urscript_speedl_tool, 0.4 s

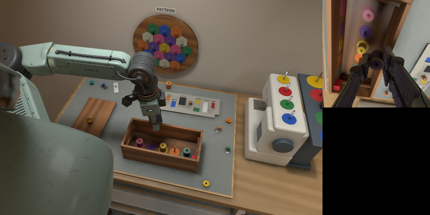R -22 655 497, 12 99 2, -3 -2 100, 21. Base. Camera 788, 0 76 65, 100 0 0

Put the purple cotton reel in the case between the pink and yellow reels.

speedl(in_tool([0.040, -0.057, 0.002, 0.02, 0.01, 0.16]), a=5)
rq_move(226)
set_base([0.000, 0.000, 0.000])
